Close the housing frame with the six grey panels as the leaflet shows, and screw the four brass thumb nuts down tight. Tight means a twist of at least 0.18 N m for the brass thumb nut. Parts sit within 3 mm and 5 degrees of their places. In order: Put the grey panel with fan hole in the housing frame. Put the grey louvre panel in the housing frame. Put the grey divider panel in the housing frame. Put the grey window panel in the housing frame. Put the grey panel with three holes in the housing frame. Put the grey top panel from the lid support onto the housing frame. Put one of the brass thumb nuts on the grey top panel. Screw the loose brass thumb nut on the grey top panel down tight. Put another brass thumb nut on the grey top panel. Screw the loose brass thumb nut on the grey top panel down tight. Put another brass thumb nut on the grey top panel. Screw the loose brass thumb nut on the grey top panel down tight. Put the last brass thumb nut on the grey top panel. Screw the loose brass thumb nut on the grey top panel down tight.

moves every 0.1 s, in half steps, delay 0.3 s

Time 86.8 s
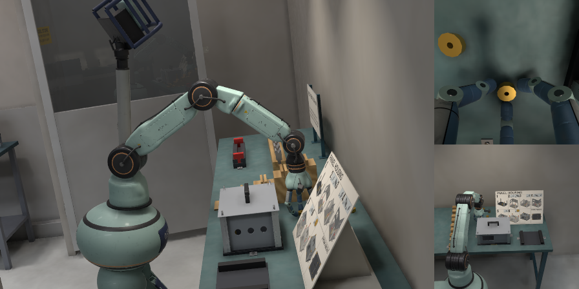C513 R550680726501600500417500556031t500477647i520512647m479512647e480568741

Rt500500499i499500500m505498500
Rt500503498i496498498m503498498
Rt500508496i490494494m509495495
Rt500511496i487492493m511493494
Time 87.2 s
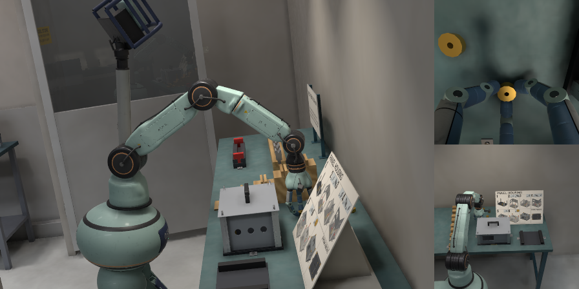C513 R550680726501600500417500556023t500481647i517510647m483509647e480568741

Rm511494494
hold
Rt500509496
hold
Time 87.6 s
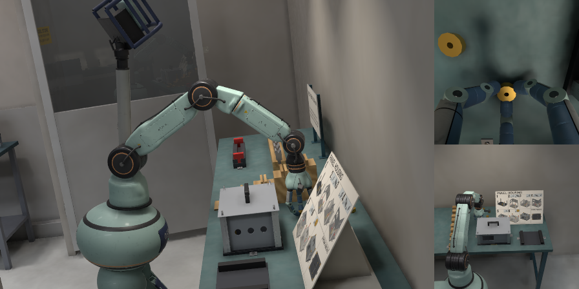C513 R550680726501600500417500556020t500482646i516510646m484509646e480569741

hold
R500484500
R500466500
R500450500
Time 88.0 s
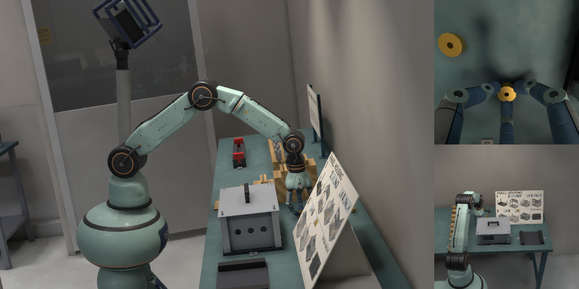C513 R550680726501600500417500556020t500482646i516510646m485509646e480569741

R498436501
R497420499
R494410499499498503500
R486408500
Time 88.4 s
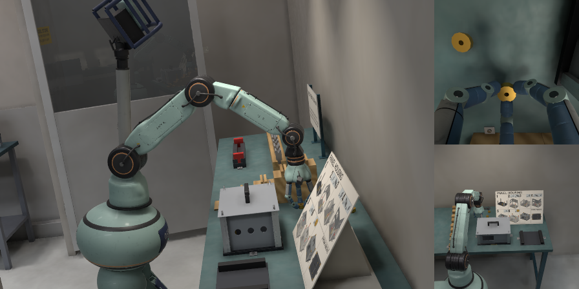C513 R550672726501600500417500556020t500482646i516510646m485509646e477565741

R474412500500496500500t500510495i488491493m512492493
R450426499500492500500t500512495i486490493m513491493
R430442497499488503500t500510496i487492494m512492494
R427456497499488503500i488492494m511493494
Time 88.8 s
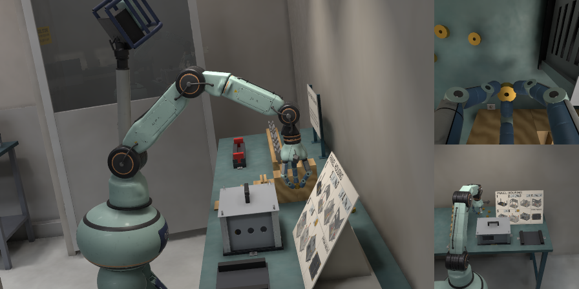C513 R547652726500600500416500555020t500482646i516510646m485509646e471557743

R434466497500490500500t500511495i487492493m512492493
R444482498500492500500t500513494i485491492m514491492
R457496499499494503500i484490491
R476510499499496503500t500512495i487491493m512492494
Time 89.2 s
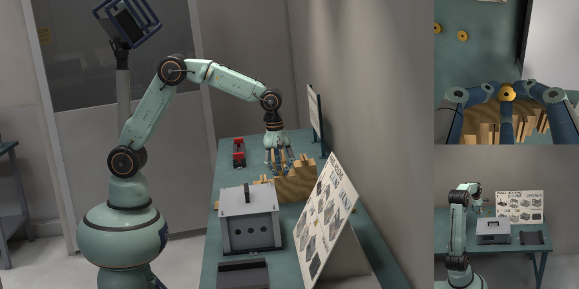C513 R533640726500600500412501548020t500482647i516509646m485508646e457544744

R490516499t500510496i490493495m510494495
hold
hold
R500500500
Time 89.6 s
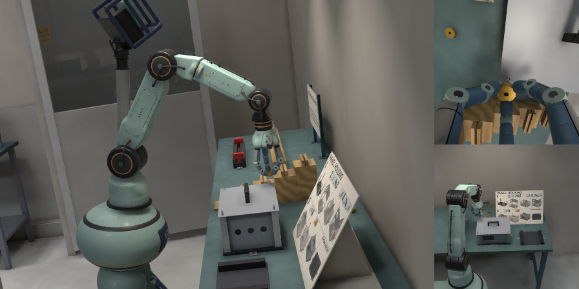C513 R525640726500600499410500544020t500482647i516509646m485508646e450539745

hold
R500502500
R500506500
R499508498501500502500
R499510498
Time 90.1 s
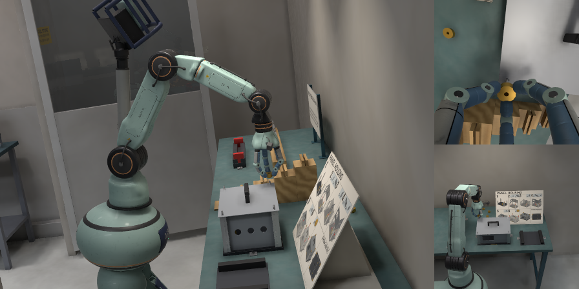C513 R525641725500600499410500544020t500482647i516509647m485509646e450540745

R500512500
R498512501
R500510500
R500510500
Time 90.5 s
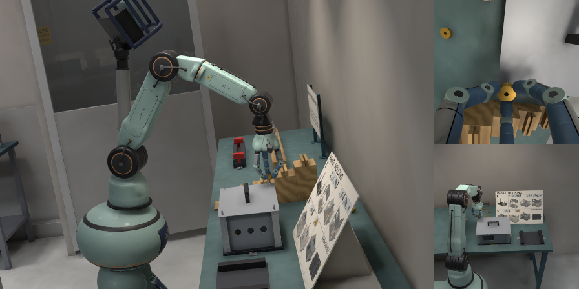C513 R525643725499600500410499544020t500482647i516509647m485509646e451540745

R500510500
R500510500
R500506500
R500502500t500510495i489492494m511492494
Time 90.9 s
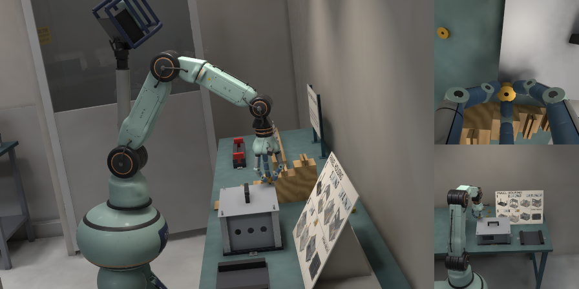C513 R524645725499600500410499544020t500482647i516509647m485509646e452541745

Rt500512494i487491492m512491493
Rt500513494i485490492m514490492
R500502500500502500500t500513494i485490491
R500502500500524500500
R500502500500550500500
R500502500500578500500
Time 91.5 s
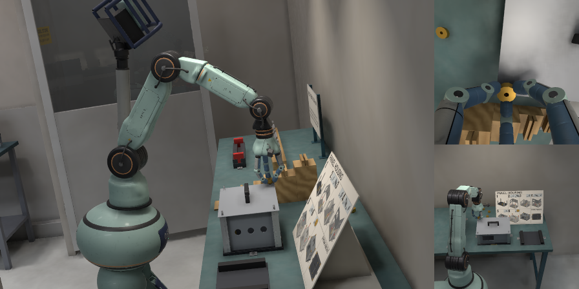C513 R524646725499600500410499544020t500483646i516509646m485509646e452541745

R500502500500600500500
R500502500500608500500
R500502500500612500500
R500502500498612501500
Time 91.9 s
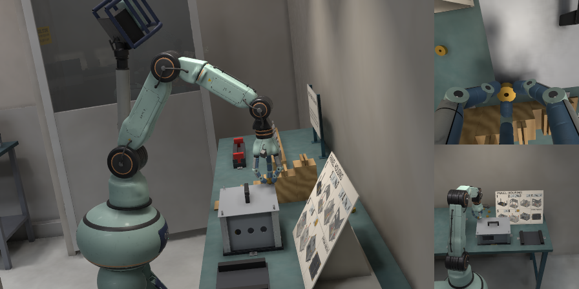C513 R524646726499600500431500573019t500483646i516509646m485509646e452541745

R500502500498610501500
R500500500500610500500
R500500500500612500500
R500502500500610500500
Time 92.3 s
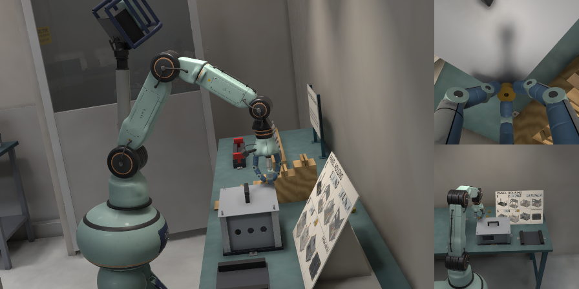C513 R524646726500600500507500600019t500483646i516509646m485509646e452541745

R500502500500610500500
R499500498500610500500
R499500498500608500500
R500500500500610500500
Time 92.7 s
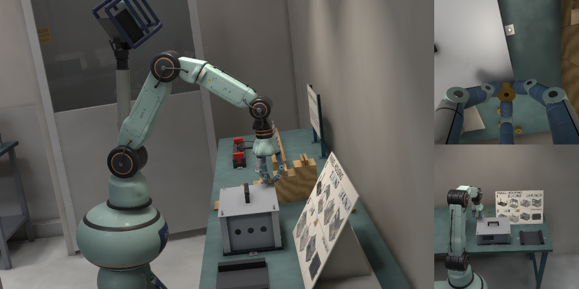C513 R525646726500600500579500561019t500483646i516509646m485509646e452541745

R500500500500610500500
R500500500500610500500
R500500500500610500500
R500500500500608500500
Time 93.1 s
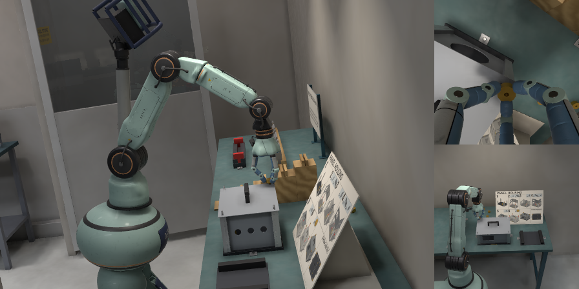C513 R525646726500600500598500482020t500483646i516509646m485509646e452541745

R500500500500610500500
R500500500500610500500
R500500500498610501500
R500500500498610501500
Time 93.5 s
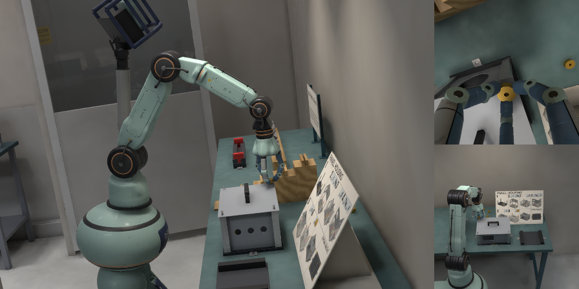C513 R525646725499600500553500415020t500483646i516509646m485509646e452541745

R500500500499610498500
R500500500499608498500m514489492
R500500500500610500500
R500500500500610500500
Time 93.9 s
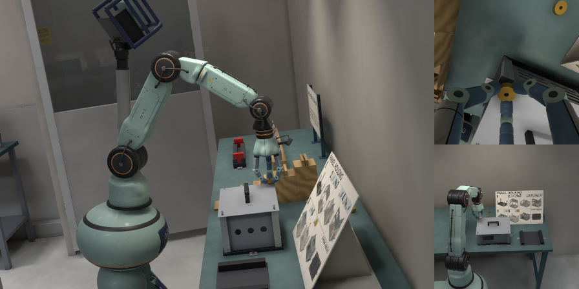C513 R525646725499600500472500404020t500483646i516509646m485509646e453541745

R500500500498608501500
R500500500498592501500
R500500500500570500500
R500500500500540500500
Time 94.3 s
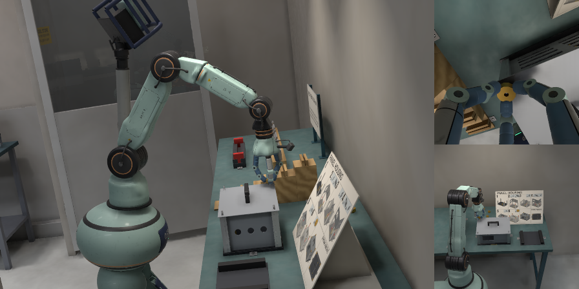C513 R524647725500600500410500456020t500483646i516509646m485509646e452541745

Rt500511495i487492493m511490493
Rt500509496i490494495m509491495
R500500500500500500500
Rt500508497i492495496m508493496
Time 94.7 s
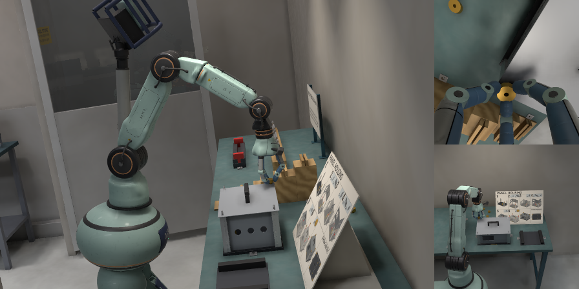C513 R524647725500600500400500508020t500483646i516509646m485508646e452541745

Rt500503499i497498499m503498499
Rt500499500i501500500m500501500
Rt500497500i502501500m498501500
Rt500495500i504502500m496502500
Rt500494500i505503500m494503500
hold
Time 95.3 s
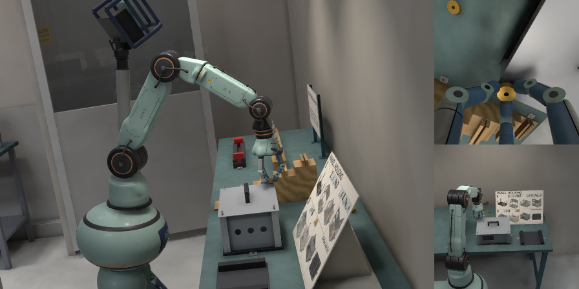C513 R524646725500600500400500509023t500481647i517510647m483509647e452541745

Rm497502500
Rm499501500
R500500500500490500500
R501500502500474500500
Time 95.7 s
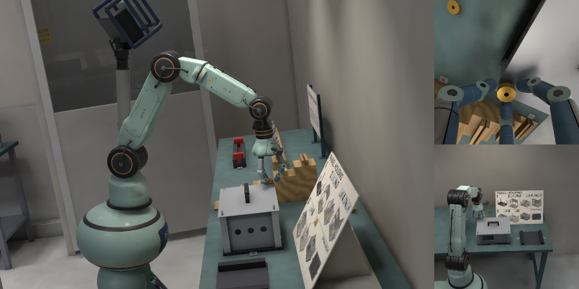C513 R524647725500600500400500509033t500475647i521512647m479512647e452541745

R501500502502444499500
R501500502502412499500
R500500500500394500500
R500500500500390500500
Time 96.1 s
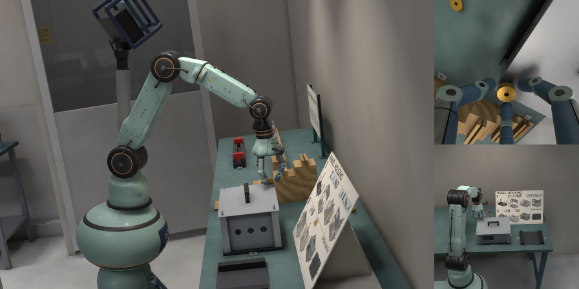C513 R525647726500600500400500499036t500474647i522513647m478513647e452541745

R500500500500390500500
R500500500500390500500
R500500500502392499500
R500500500502390499500
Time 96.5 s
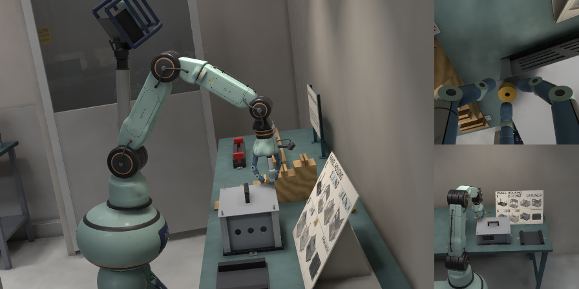C513 R525647726500600500427500432036t500474647i522513647m478513647e452541745

R500500500500390500500
R500500500500390500500
R500500500500392500500
R500500500502390499500
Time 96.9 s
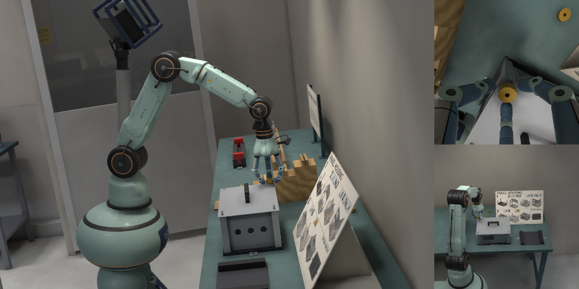C513 R525647726500600500501500400036t500474647i522513647m478513647e452541745

R500500500502390499500
R499500498500392500500
R500500500500392500500
R500500500500390500500
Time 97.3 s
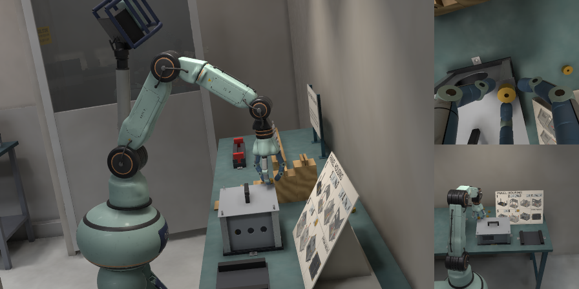C513 R525647726500600500576500435036t500474647i522513647m478513647e452541745

R500500500500390500500
R500500500500390500500
R500500500500392500500
R500500500500392500500
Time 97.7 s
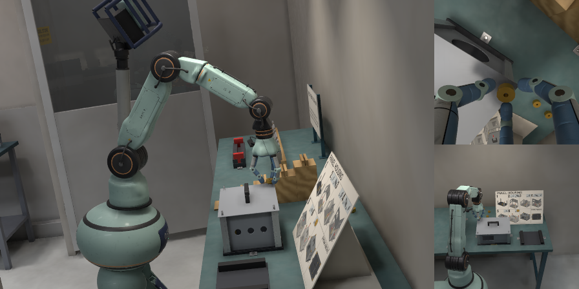C513 R525647726500600500597500522036t500474647i522513647m478513647e452541745

R500500500500390500500
R500500500502390499500
R500500500502390499500
R500500500499390498500
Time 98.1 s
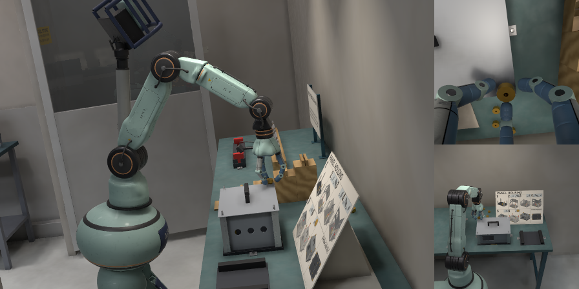C513 R524647726499600500558500582036t500474647i522513647m478513647e452541745

R500500500499392498500
R500500500500392500500
R500500500500392500500
R500500500500396500500
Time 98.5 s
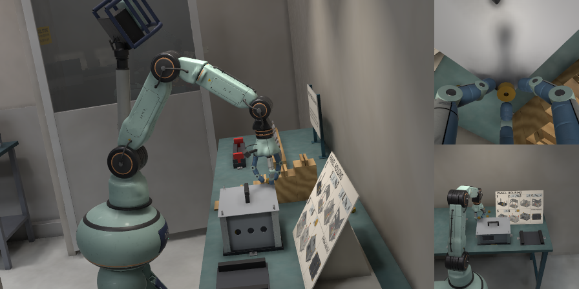C513 R525647726500600500478500597036t500474647i522513647m478513647e452541745

R500500500500434500500
R500500500500476500500
hold
Rt500505500i495497500m505498500
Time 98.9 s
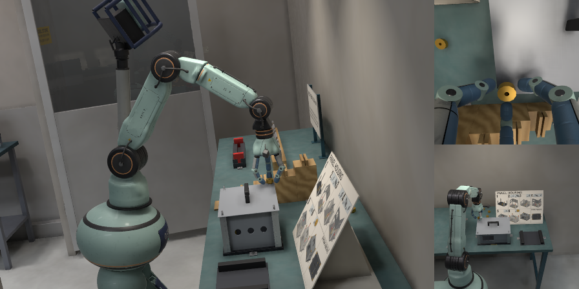C513 R525647726499600500411500546036t500474647i522513647m478513647e452541745

Rt500506500
Rt500506500i495497500m505497500
Rt500506500i495497500m505497500
Rt500506500i495497500m505497500
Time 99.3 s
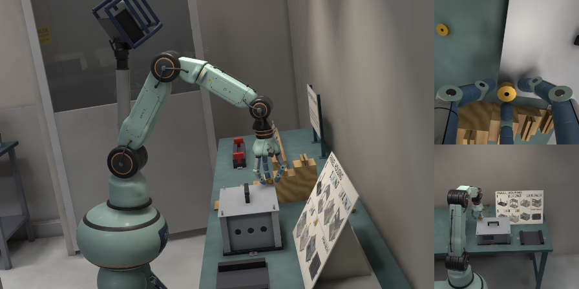C513 R525647726500600500409500541034t500475647i522512647m478512647e452541745

Rt500500499i499499500m505497500
Rt500505497i493496496m506496496
Rt500511495i487493493m512493493
R500500500500502500500i487493493
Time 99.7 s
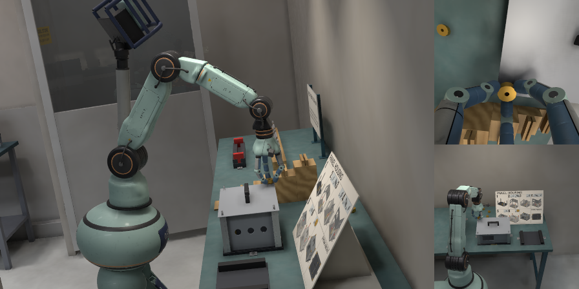C513 R525646726500600500409500542022t500481648i517510648m484509648e452541745

R500500500500526500500
R500500500500554500500
R500500500500580500500
R500500500500598500500i487492493
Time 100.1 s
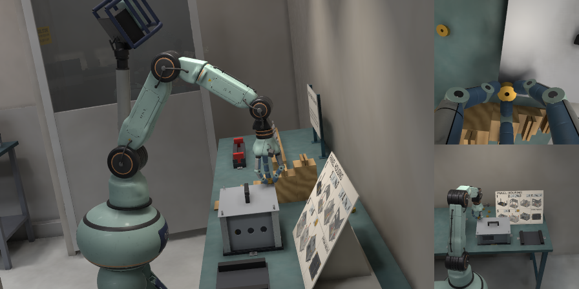C513 R525647726500600500410500545020t500482647i516509647m485509647e452541745

R498500501500608500500t500511495i486491492m513493493
R498500501500610500500t500513494i484491491m514492492
R498500501500610500500t500514493i483490490m516491491
R498500501501608502500
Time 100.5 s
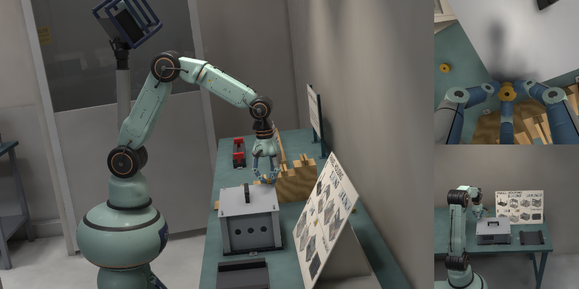C513 R525647726500600500455500589020t500482647i516509647m485509647e452541745

R498498501501610502500
R499498503500610500500
R499498503500610500500
R499498503500610500500
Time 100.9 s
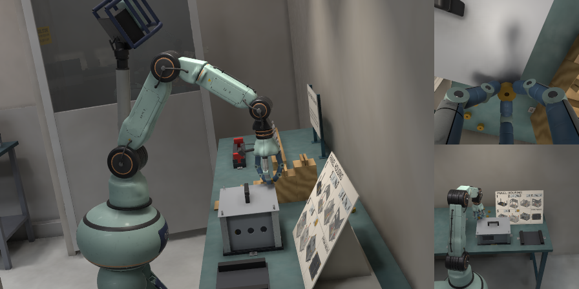C513 R525647725500600500537500593019t500483647i516509646m485508646e452541745

R499498503501608502500
R499498503501610502500
R499498503500610500500
R500498504500608500500
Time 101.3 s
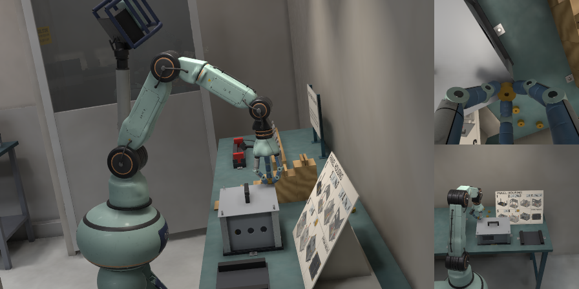C513 R525647725500600500594500535019t500482647i515509646m485508646e452541745

R502498503500610500500
R501498502500610500500
R502498503500610500500
R502498503500610500500
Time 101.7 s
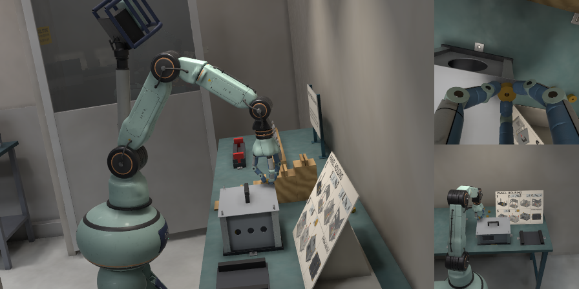C513 R524647725500600500589500454019t500483646i515509646m485508646e452541745

R501498502500610500500
R501498502500610500500
R501498502500610500500
R503498501500608500500
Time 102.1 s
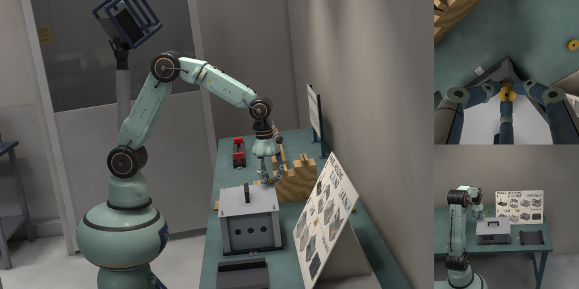C513 R524647726499600500525500403019t500483646i515509646m485509646e452541745

R503498501500610500500
R501498502498610501500
R501498502498608501500
R500498500500606500500
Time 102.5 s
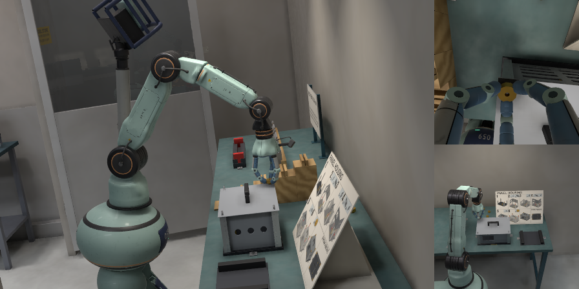C513 R524647726500600501436500423019t500483646i516509646m485509646e452541745

R500498500499594498500
R500498500500574500500
R500498500500542500500
R500498500500516500500
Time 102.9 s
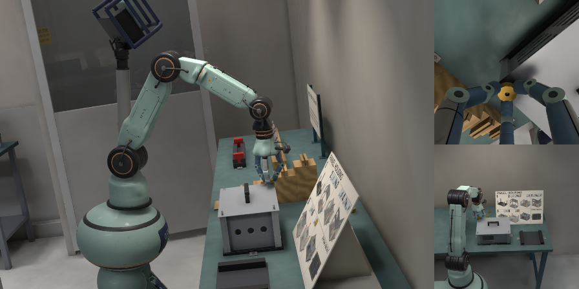C513 R525647726500600501401500483019t500483646i516509647m485509646e452541745

hold
hold
hold
hold
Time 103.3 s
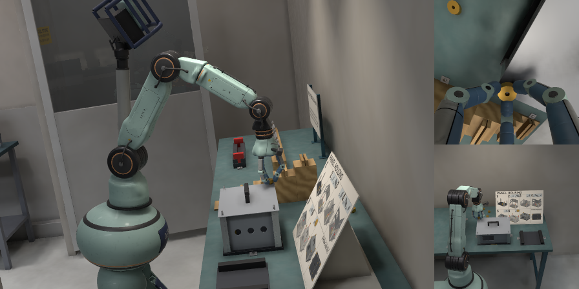C513 R525647726500600500400500510019t500483646i516509647m486509646e452541745

R500496500
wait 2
Rt500507497i491494495m509495495
Rt500501500i499499500m501500500
Rt500498500i502501500m498501500
Rt500496500i503502500m497502500
Rt500493499i505503499m494503499
Rm494503500
Rm496502500
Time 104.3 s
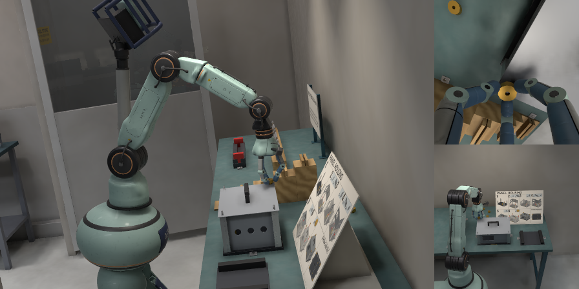C513 R525646726500600500400500510023t500481647i518510647m484510647e452541745

Rt500499500i501501500
R499500498498494501500
R499500498498484501500
R500500500500460500500
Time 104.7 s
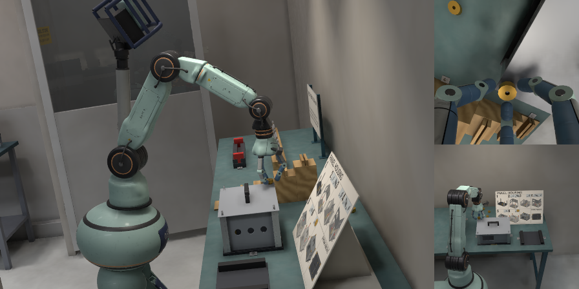C513 R525646726500600500400500510035t500475646i522513646m478513647e452541745

R500500500500424500500
R500500500500400500500
R500500500500392500500
R500500500500392500500
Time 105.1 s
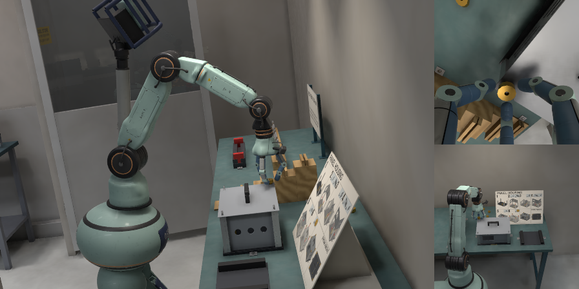C513 R524646726500600500401500486035t500475646i522513646m478513647e452541745

R500500500500392500500
R500500500500392500500
R500500500500390500500
R500500500501390502500
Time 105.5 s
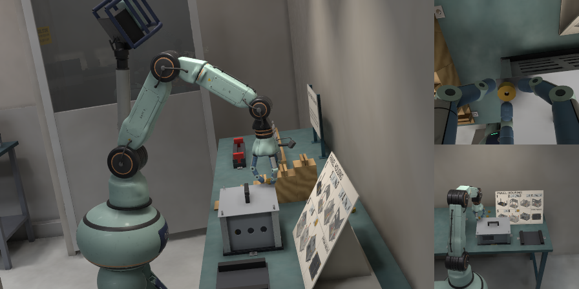C513 R525646726500600499443499418035t500475646i522513646m478513647e452541745

R500500500501392502500
R500500500500390500500
R500500500500390500500
R500500500500390500500
